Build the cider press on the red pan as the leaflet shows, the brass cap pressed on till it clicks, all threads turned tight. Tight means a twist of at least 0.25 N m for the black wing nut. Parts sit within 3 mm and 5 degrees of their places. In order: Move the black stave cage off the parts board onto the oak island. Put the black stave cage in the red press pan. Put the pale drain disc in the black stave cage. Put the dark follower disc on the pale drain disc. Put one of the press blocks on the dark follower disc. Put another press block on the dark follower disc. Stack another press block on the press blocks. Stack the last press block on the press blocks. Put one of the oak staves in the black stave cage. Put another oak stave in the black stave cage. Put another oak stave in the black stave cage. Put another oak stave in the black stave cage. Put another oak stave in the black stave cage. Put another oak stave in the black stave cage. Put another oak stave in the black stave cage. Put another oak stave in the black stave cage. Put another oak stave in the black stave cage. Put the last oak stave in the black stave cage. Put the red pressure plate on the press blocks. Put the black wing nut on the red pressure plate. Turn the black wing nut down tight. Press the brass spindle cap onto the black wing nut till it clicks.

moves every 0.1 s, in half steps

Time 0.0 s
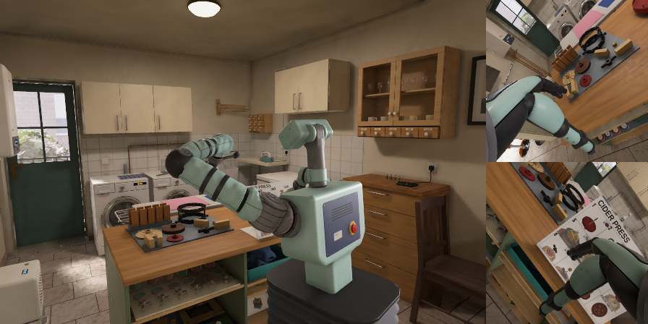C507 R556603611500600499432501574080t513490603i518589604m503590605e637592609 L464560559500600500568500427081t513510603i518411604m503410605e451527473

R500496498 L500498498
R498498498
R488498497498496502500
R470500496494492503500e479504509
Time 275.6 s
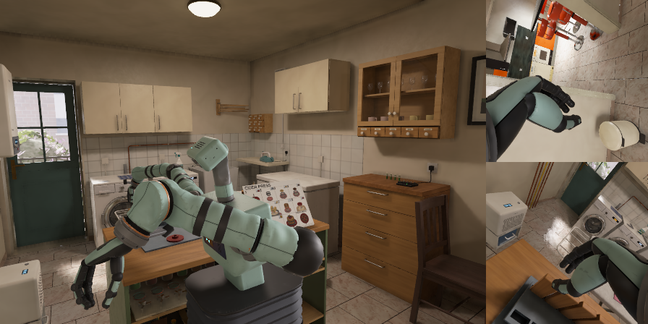C507 R331609676489599492444501583021t513522604i518556606m503556605e412558620 L433575371497593464600502496015t513474605i517446605m504447605e526560386

R504524515
hold
hold
hold
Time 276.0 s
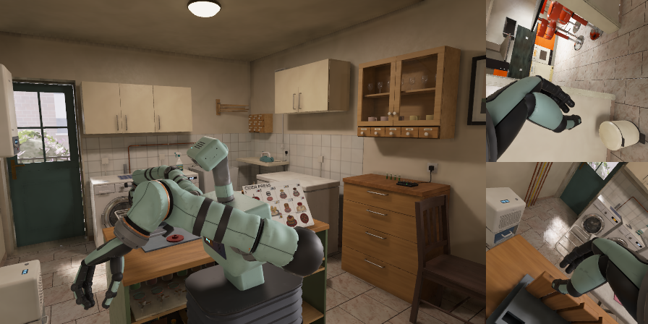C507 R332612678490599493444500583021t513522604i518556606m503556605e410560620 L433575371497593464600502496015t513474605i517446605m504447605e526560386

hold
hold
R502496498
R502494496
hold
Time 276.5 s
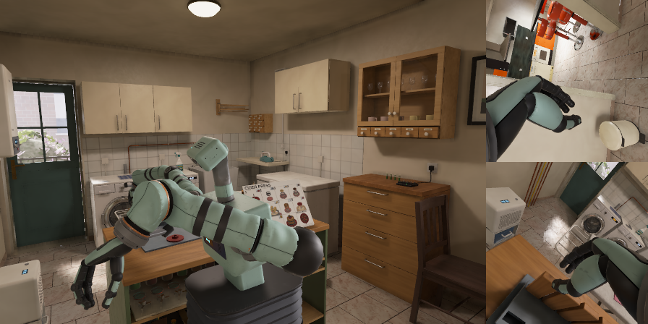C507 R331612677490599493444500583021t513522604i518556606m503556605e410560620 L433575371497593464600502496015t513474605i517446605m504447605e525560386

R502496498
hold
hold
R502520500
R504540500
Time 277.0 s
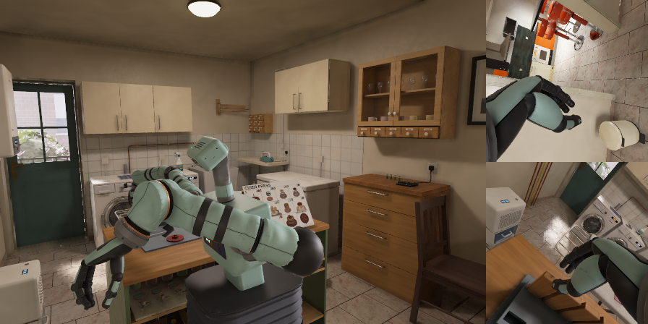C507 R331614677490599493444500583021t513522604i518556606m503556605e410560620 L433575371497593464600502496015t513474605i517446605m504447605e526560386

R502542500
R502532500
R504516500
hold
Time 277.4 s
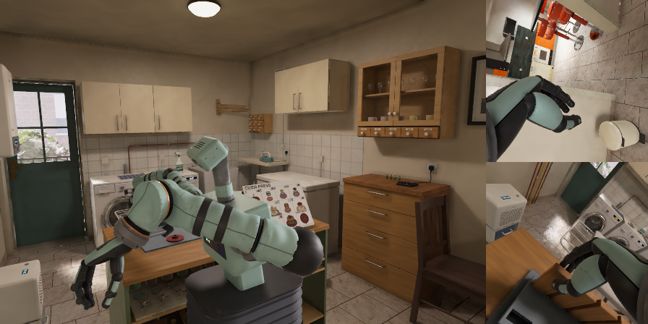C507 R331622677490599493444500583021t513522604i518556606m503556605e408562620 L433575371497593464600501496015t513474605i517446605m504447605e526560386

R502496498
hold
Rt500503500i500496500m500497500
Rt500505500i500494500m500495500
Rt500505500i500493500m500495500
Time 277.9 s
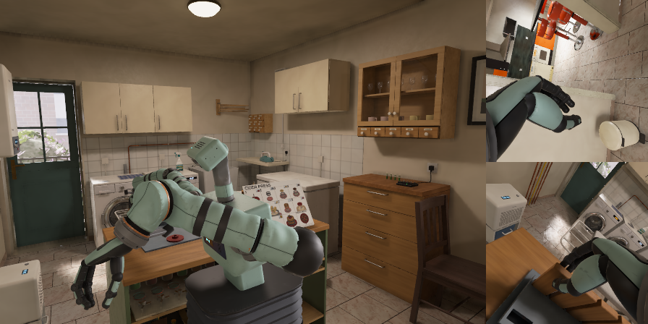C507 R331622677490599493444500583016t513524604i518553606m503554605e408562620 L433575371497593464600502496015t513474605i517446605m504447605e526560386

Rt500504500i500493500m500495500
Rt500504500i500493499m500495500
Rt500499500i500498499m500495500
Rm500494500
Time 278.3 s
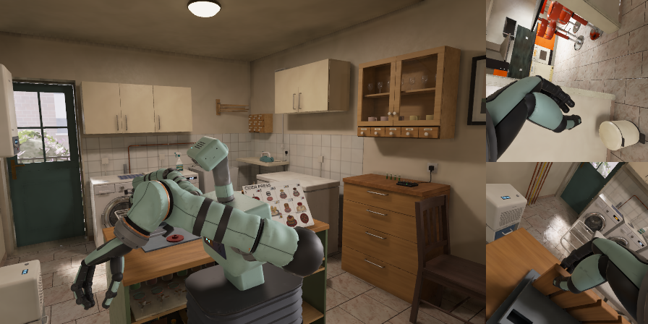C507 R331622677490599493444500583009t513526605i518548606m503548606e408562620 L433575371497593464600502496015t513474605i517446605m504447605e526560386

Rt500505499i499496499m500499499
Rt501511497i499493498m501499498
Rt501516495i499491497m501499498
R504492500m500497498
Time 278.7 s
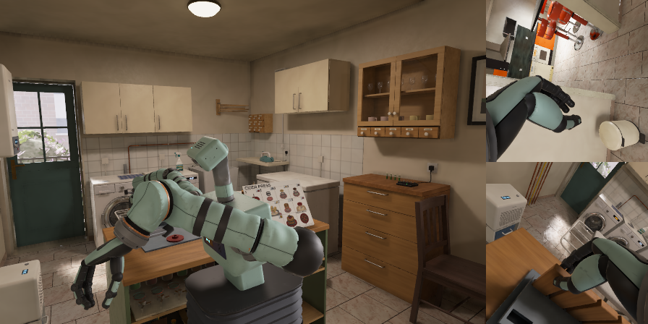C507 R331622677490599493444500583007t513527604i518547606m504548605e408562620 L433575371497593464600502496015t513474605i517446605m504447605e526560386

R504474500i499490497
R502454498m500496498
R505444495i500490496
R511442489
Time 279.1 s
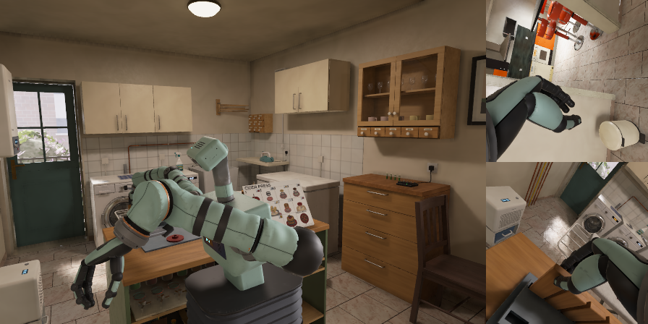C507 R331614677490599493444500583007t512528604i517547606m503548605e410560620 L433575371497593464600501496015t513474605i517446605m504447605e526560386

R524444471
R534442452
R534428454
R526414469498498500500
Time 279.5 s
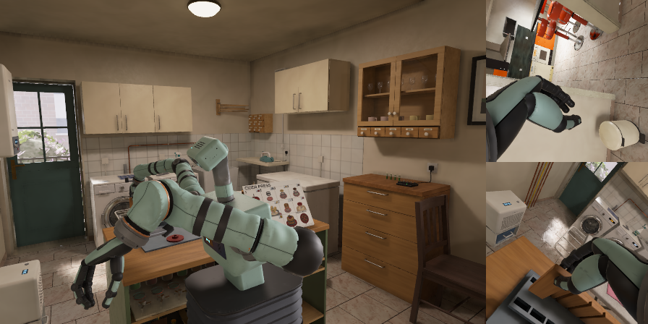C507 R337601669490599494444499583007t512527604i518547606m503548605e422549620 L433575371497593464600502496015t513474605i517446605m504447605e526560386

R514402484
R505392495
R500390500
R500396500500500500500
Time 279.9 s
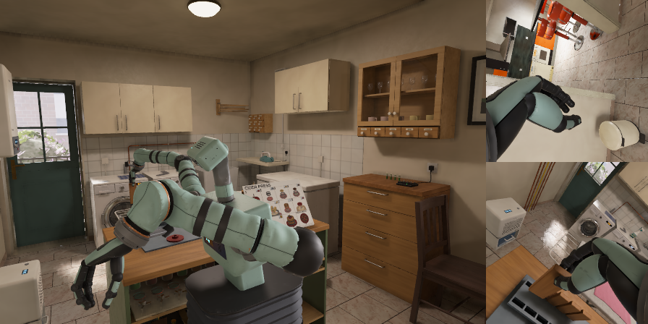C507 R338578667490599493443500582007t512527604i518547606m503548605e423546619 L433575371497593464600502496015t513474605i517446605m504447605e525560386

R502414500
R504438500t503513496
R504466500
hold
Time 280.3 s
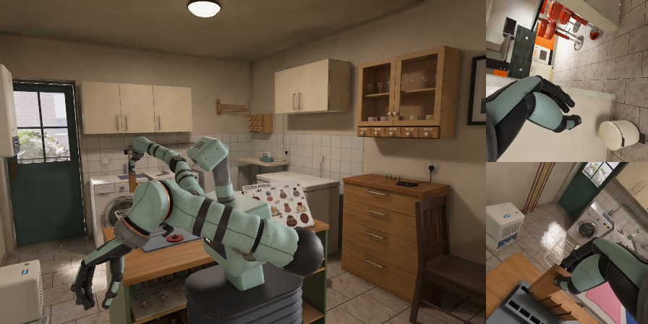C507 R338565667490599493443500582007t513527604i518547606m503548605e417547617 L433575371497593464600502496015t513474605i517446605m504447605e525560386

hold
hold
B499500500
B493501495
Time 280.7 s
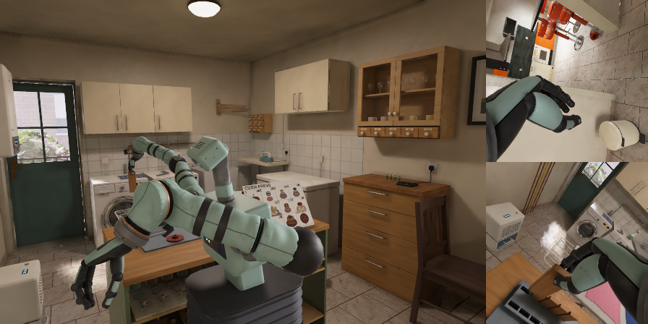C507 R338565667490599493443500582007t513527604i518547606m503548605e417547617 L433575371497593464600501496015t513474605i517446605m504447605e526560386

B480502486
B467503476
B456505468
B447506463
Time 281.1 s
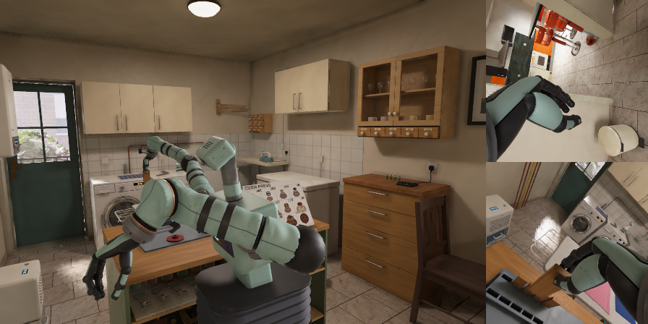C507 R361565683490599494449500586007t513527604i519547606m503548605e437547628 L435575381495593465599501490015t513474605i517446605m504447605e530559390

B442507460
B442507459
B445507460
B452506465
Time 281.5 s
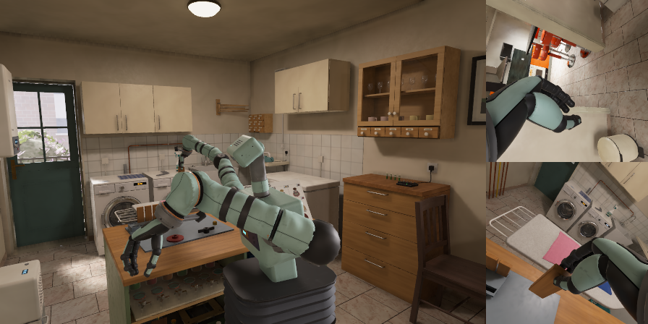C507 R407565708489599495460500592007t513527604i519547606m503548605e474547643 L444574399490593465597502477015t513474605i517446605m504447605e537560396

B462504473
Ri498490496m500497499 B474503481
B487501491
B491499494
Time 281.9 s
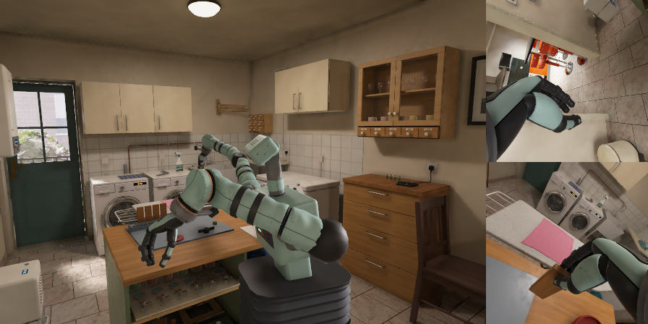C507 R431564718488599496466500594007t513527604i517547606m503548605e493547649 L449574408488593466596502472015t513474605i517446605m504447605e540560398

B484495488
B471492478
B459490470
B450488464
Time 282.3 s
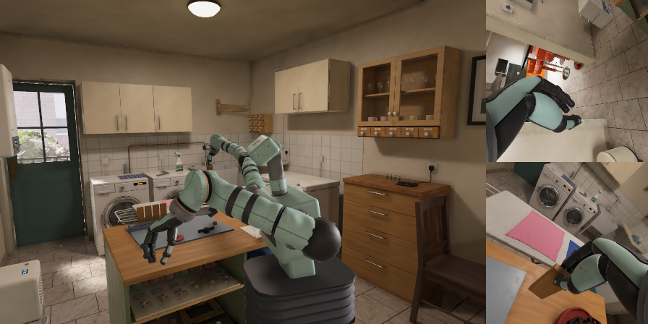C507 R450565729489599497472500596007t513527604i517547606m503548605e512547658 L448576419487594467594501466015t513474605i517446605m504447605e544559405

B444486460
B443486459
B446487461
B453489465
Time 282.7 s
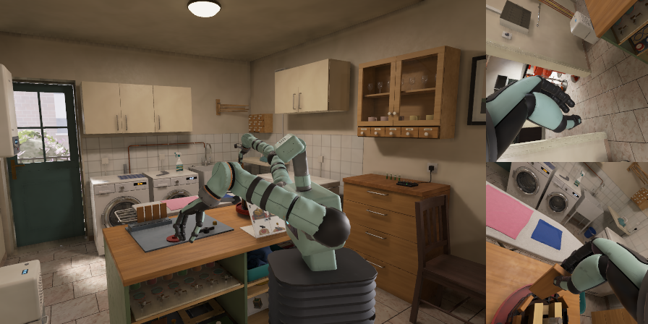C507 R500565752488599498484500599007t513527604i517547606m503548605e549547673 L460574444482593469589502454015t513474605i517446605m504447605e549560418

B462491472
B474494481
B488497491
hold
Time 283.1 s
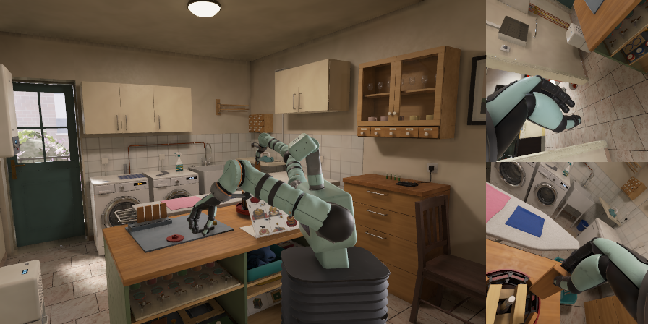C507 R526565760487599499490500599007t513527604i517547606m503548605e569547678 L467574455480593470586502449015t513474605i517446605m504447605e553560423

hold
hold
hold
hold
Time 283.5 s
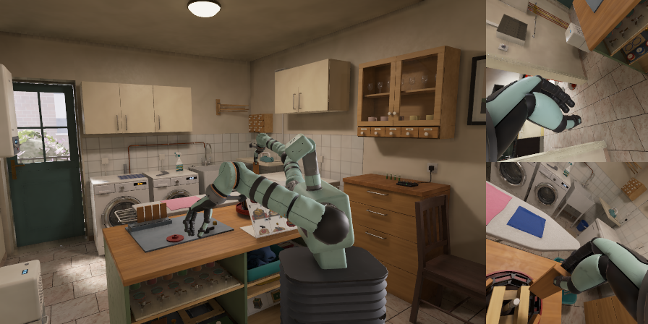C507 R522565759488599499490500599007t513527604i517547606m503548605e568547678 L464575455481593470586501449015t513474605i517446605m504447605e553560423

hold
hold
hold
hold
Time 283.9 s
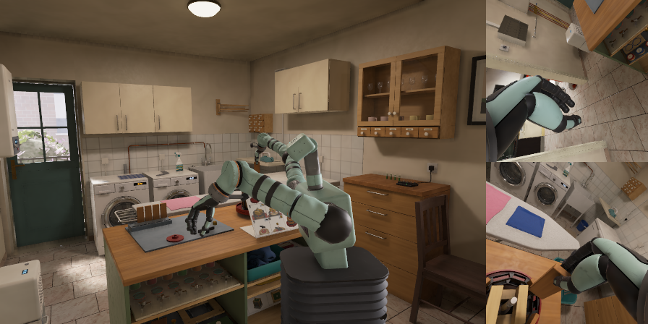C507 R523565760488599499490500599007t513527604i517547606m503548605e568547678 L465575455481593470586502449015t513474605i517446605m504447605e553560423

R506500499500510500500
R512504501500520500500
R516506502502528500500
R514508502502532502500t501513497i500489496m500498500
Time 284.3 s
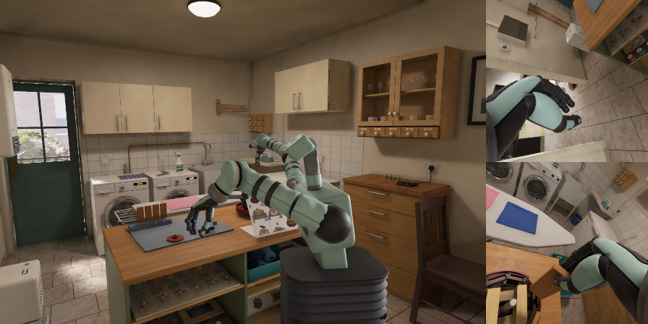C507 R525566760488599501503500600007t513527604i517547606m503548605e569546678 L465575455480593470586502449015t513474605i517446605m504447605e553560423

R514510502502534502500
R514512502500534500500
R514510502500534500500
R514510504502536500500
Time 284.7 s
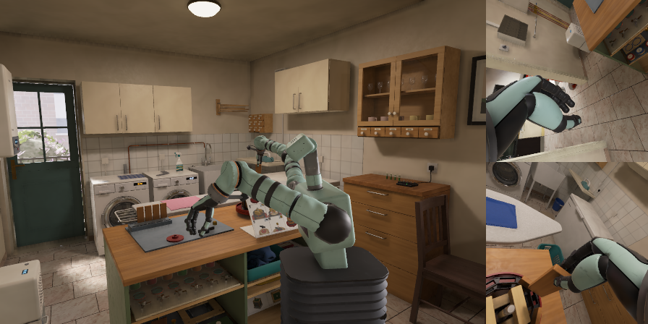C507 R527569761488599504529499596007t512527605i517547606m503549606e567546677 L464575455481593470586502449015t513474605i517446605m504447605e553560423

R514510504502536500500
R514510502500534500500
R514510502500534500500
R514510502502534500500
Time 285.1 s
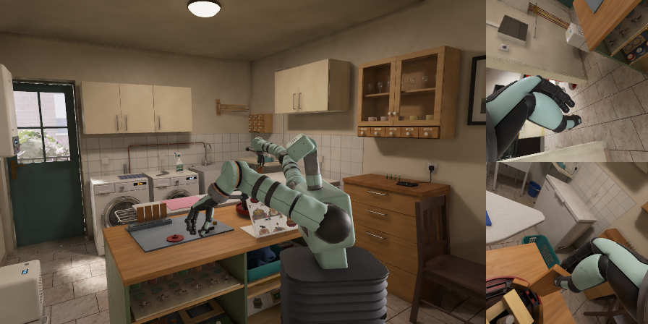C507 R530572762489599508554499584007t512527605i517547606m503549606e563549679 L465575455481593470586502449015t513474605i517446605m504447605e553560423

R512510503502534500500
R512514501500532500500e469554520
R512532501500524500500e489522509
R510550501500516500500
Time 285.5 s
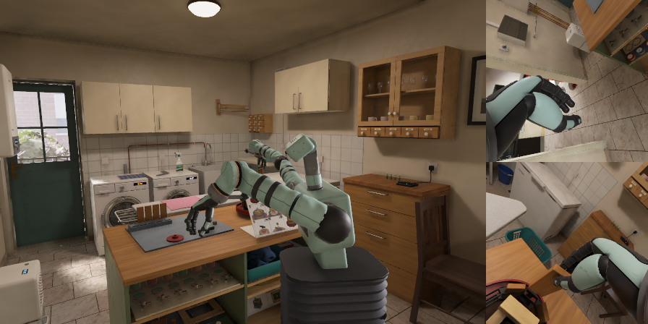C507 R531577763491599511572499570007t512527605i517547606m503549606e558555681 L464575455481593470586501449015t513474605i517446605m504447605e553560423

R510554497500510500500
R507550495500506500500t503513496
R504544497
R504526499
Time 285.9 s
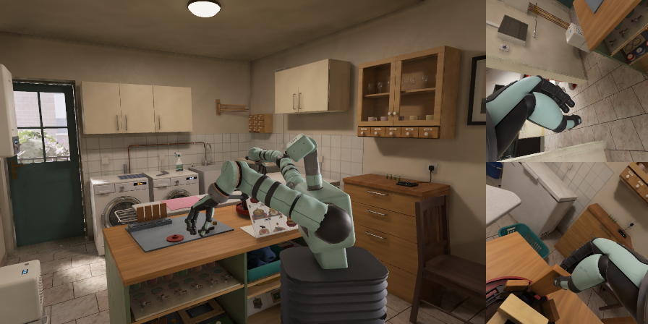C507 R533589764492599512575498566007t512527605i517547606m503549606e560552680 L465575455481593470586502449015t513474605i517446605m504447605e553560423

hold
hold
hold
R502496496
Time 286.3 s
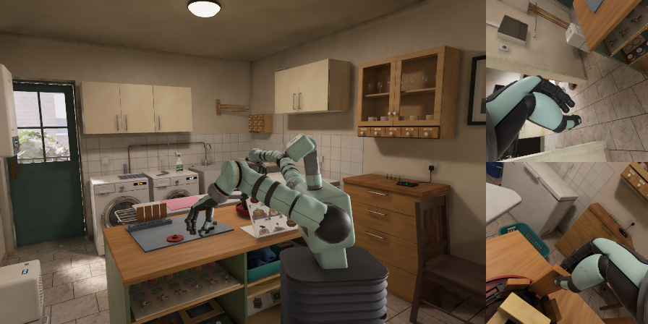C507 R533591764492599512575498566007t512527605i517547606m503549606e560552680 L465575455481593470586502449015t513474605i517446605m504447605e553560423

hold
hold
R504494499498504502500
R504494499494508501500
R506496499494508499500
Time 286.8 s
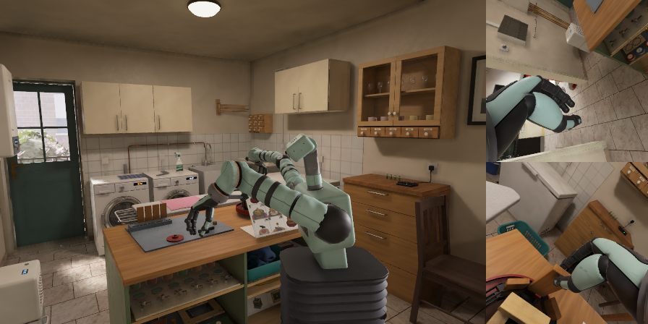C507 R533590763492599510577500564007t512527605i517547606m503549606e559555682 L465575455481593470586502449015t513474605i517446605m504447605e553560423

R508498499496508500500
hold
hold
hold
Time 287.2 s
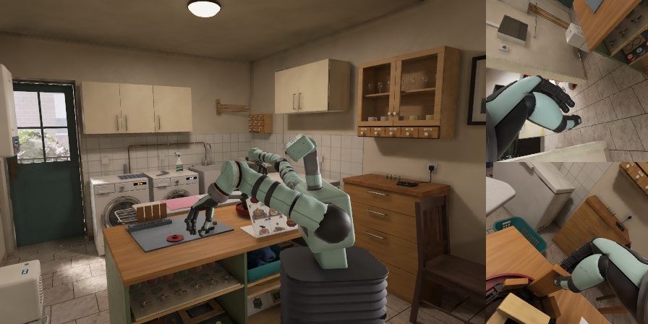C507 R533591764492599508579501561007t512527605i517547606m503549606e558559683 L464575455481593470586502449015t513474605i517446605m504447605e553560423

hold
hold
R504496497
hold
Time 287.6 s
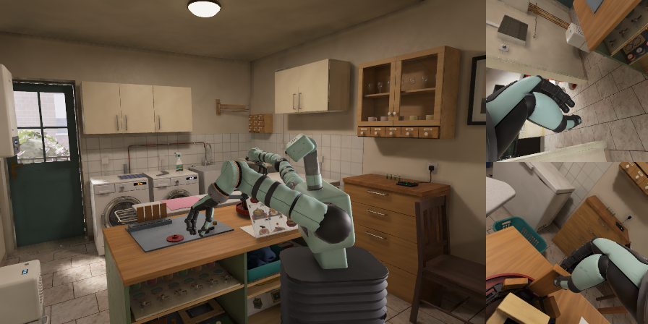C507 R533591763493599508579501561007t512527605i517547606m503549606e558558683 L465575455481593470586502449015t513474605i517446605m504447605e553560423

hold
hold
R504498497
R504500499
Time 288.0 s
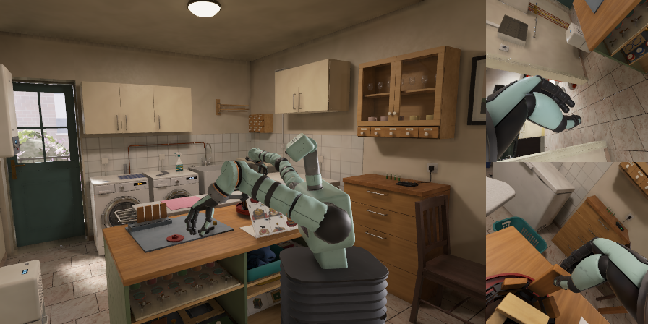C507 R534591763492599508579501561007t512527605i517547606m503549606e558558682 L465575455481593470586502449015t513474605i517446605m504447605e553560423

R502502498
R502506498500498500500
R502508498
R504506497
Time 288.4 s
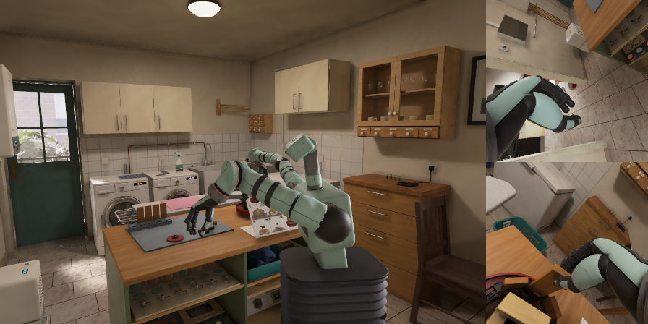C507 R534593764493599508579501561007t512527605i517547606m503549606e559557682 L465575455481593470586502449015t513474605i517446605m504447605e553560423

R504506497
hold
hold
R502498496
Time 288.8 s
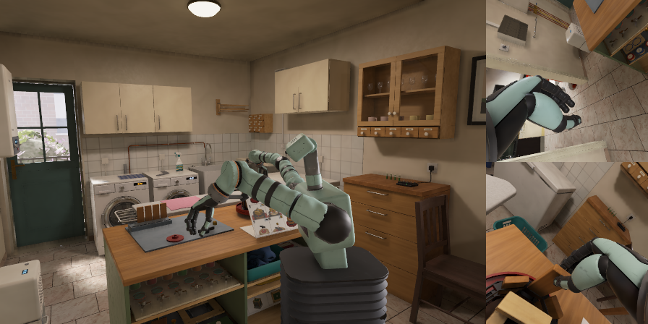C507 R534594763493599508579501562007t512527605i517547606m503549606e559556682 L465575455481593470586502449015t513474605i517446605m504447605e553560423

hold
R502496498
hold
hold
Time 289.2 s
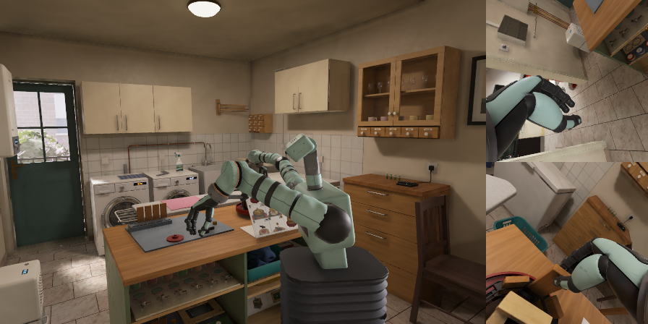C507 R534594764493599508579501562007t512527605i517547606m503549606e559557682 L465575455481593470586502449015t513474605i517446605m504447605e553560423

R502516498500502500500
R502536498
R502546498
R502546498
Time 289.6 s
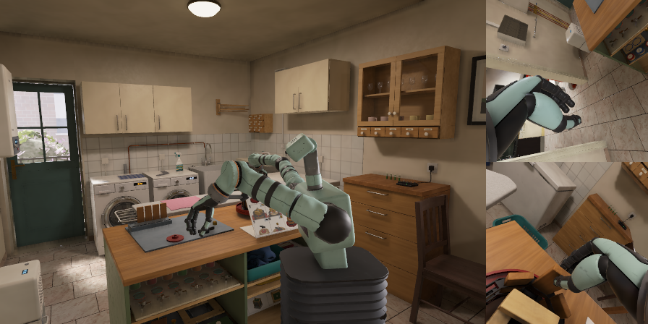C507 R533601764493599508579501561007t512527605i517547606m503549606e559557682 L465575455481593470586502449015t513474605i517446605m504447605e553560423

R502538496
R504528497
R504522499
R502518498
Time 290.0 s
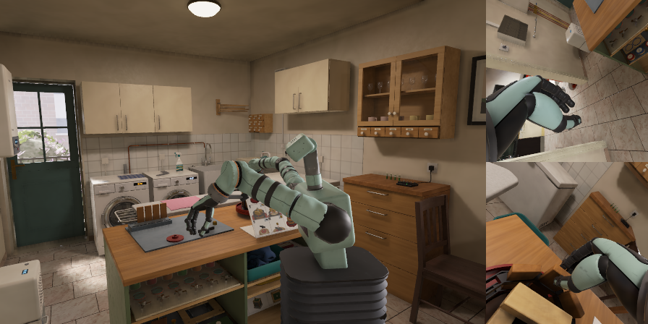C507 R534609764493599508579501561007t512527605i517547606m503549606e559558683 L465575455481593470586502449015t513474605i517446605m504447605e553560423

R502520498
R502520498
R502510498
hold
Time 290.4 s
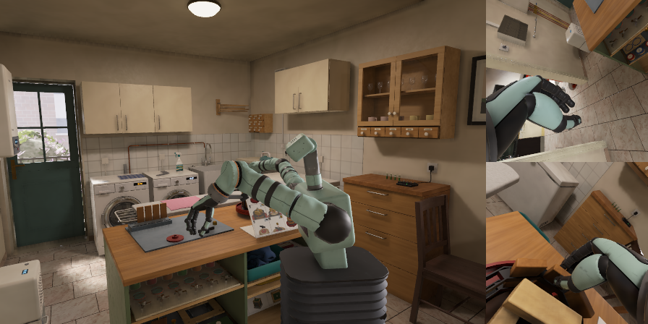C507 R534613764493599508579501561007t512527605i517547606m503549606e559560683 L465575455481593470586502449015t513474605i517446605m504447605e553560423

hold
Rt502506498i500495498m500498499
Rt499500500i500499500m500499500
Rt500499500i500501500m500501500
Rt500499500i500502500m500502500
Rt500499500i500502500m500503500
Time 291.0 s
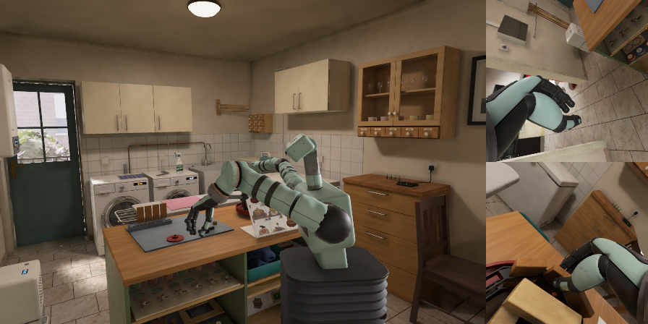C507 R534614764493599508579501561011t512525605i518548606m503549606e559560683 L465575455481593470586502449015t513474605i517446605m504447605e553560423

Rt500498500i500503500m500504500
Rt500496500i500504500m500504500
Rt500499500i500504500
Rt501501499
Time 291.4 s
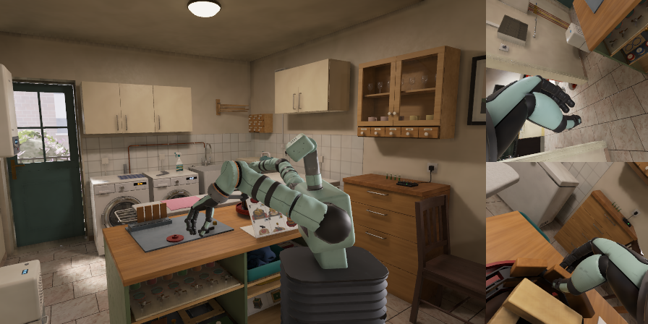C507 R533614764493599508579501561017t512523605i518552606m503554606e559560683 L465575455481593470586502449015t513474605i517446605m504447605e553560423

Rm500500499
R502482496t500502499
R502456498t500501500
R502446502500494500500i500500499
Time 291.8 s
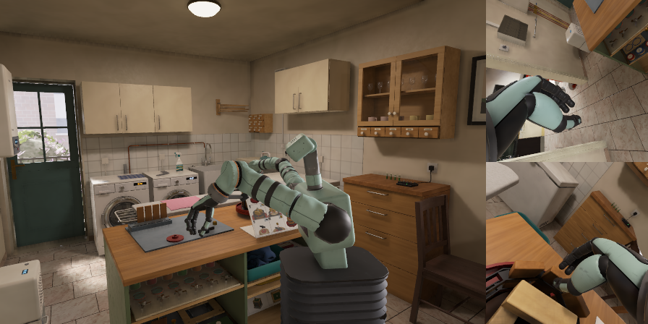C507 R533610764493599508579501561016t513525604i518553606m503554605e559559683 L465575455481593470586502449015t513474605i517446605m504447605e553560423

R499456506500482500500
R497474510502472500500
R496488514502466500500
R496496514500464500500
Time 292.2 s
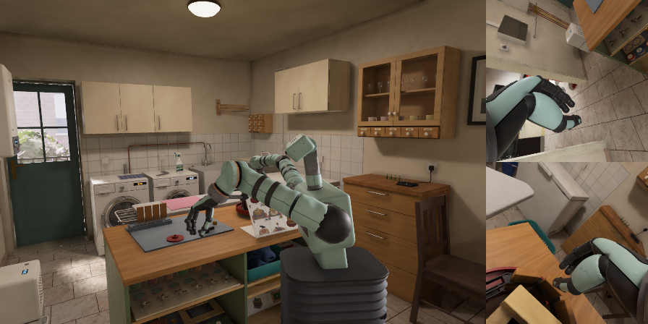C507 R532604766491599507566501575015t513525605i518553605m503554605e560555681 L465575455481593470586502449015t513474605i517446605m504447605e553560423

R494498513502464500500
R492498515502466500500
R494496515502466500500
R496498516502464502500
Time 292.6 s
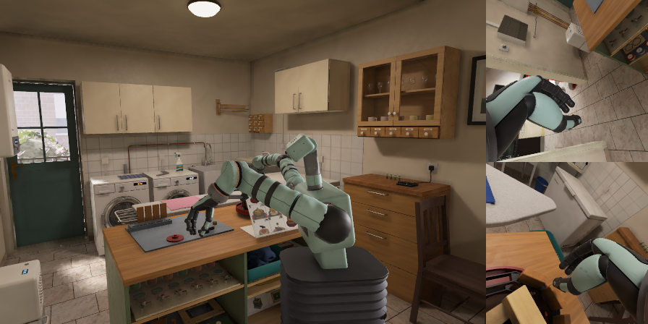C507 R530604770490599505544500590015t513525605i518553605m503554605e561554681 L465575455481593470586502449015t513474605i517446605m504447605e553560423

R494498513502464502500
R494496513502466500500
R494498515500466500500
R494498515500466500500
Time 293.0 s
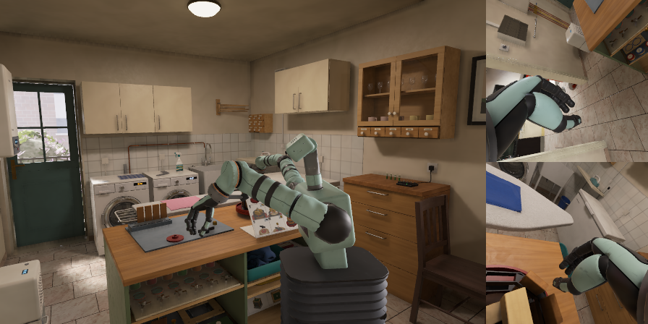C507 R528604773489599502518500598015t513525605i518553605m503554605e562556682 L465575455481593470586502449015t513474605i517446605m504447605e553560423

R494498513502466502500
R497498512502470502500
R499496510502476500500
R500498504500484500500
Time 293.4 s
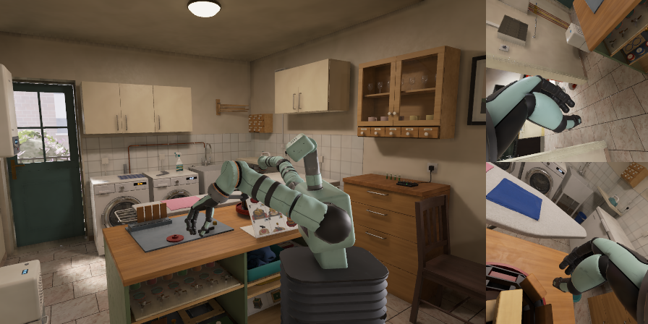C507 R527605776488599500495499600015t513525605i518553605m503554605e561561684 L465575455481593470586502449015t513474605i517446605m504447605e553560423

hold
R502496498
hold
hold
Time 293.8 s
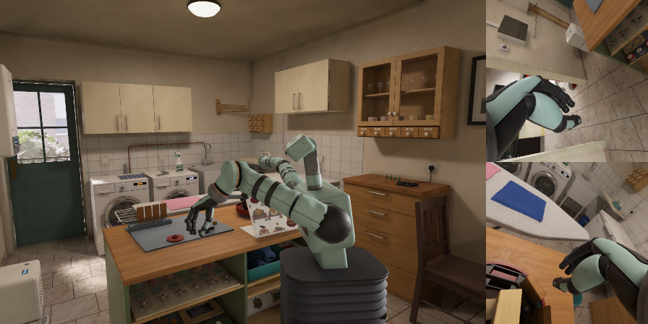C507 R527605776488599499492500600015t513525605i518553605m503554605e561562684 L465575455481593470586502449015t513474605i517446605m504447605e553560423

B504501505
B515503518
B530505535
B543508549
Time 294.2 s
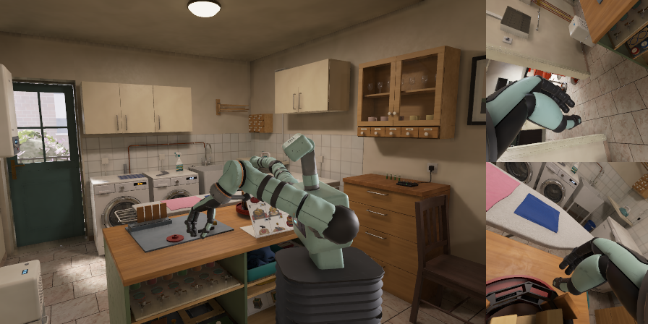C507 R503605770487599498485500599015t513525605i518553605m503554605e546562681 L466574444482593468590502456015t513474605i517446605m504447605e553560420

B550510557
B550510558
B544508551
B532506537
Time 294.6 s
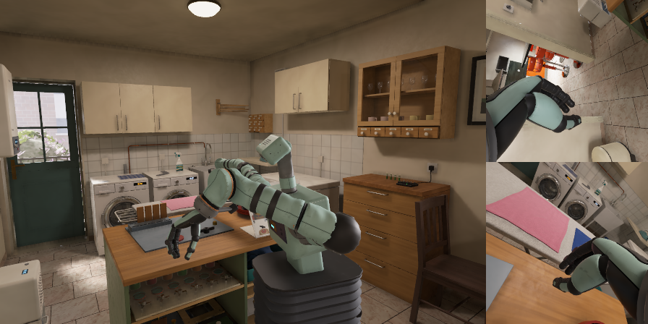C507 R445605746489599497469500595015t513525605i518553605m503554605e505562667 L460576418489594467596501471015t513474605i517446605m504447605e556560411

R521494507 B516503520
B509500512
B518498520
B532497535
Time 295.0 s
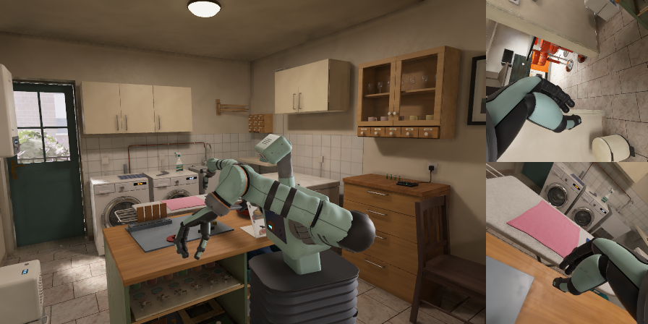C507 R430604739487599495463499593015t513525605i518553605m503554605e490562661 L467573413489593465597503477015t513474605i517446605m504447605e558559409

B543497548
B550497555
B550497555
B544497548
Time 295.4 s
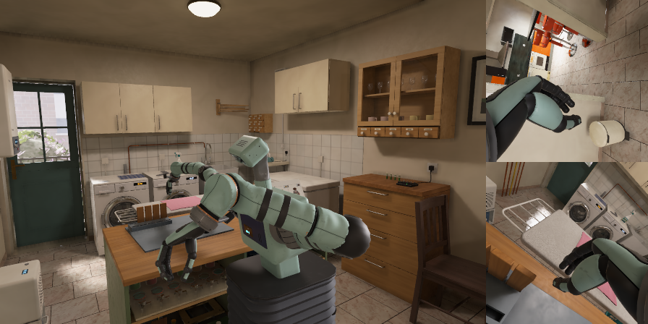C507 R374606707490599494448500586015t513525605i518553605m503554605e452562643 L463576392497594465600501493015t513474605i517446605m504447605e558560405

B532497536
B516498519
hold
hold
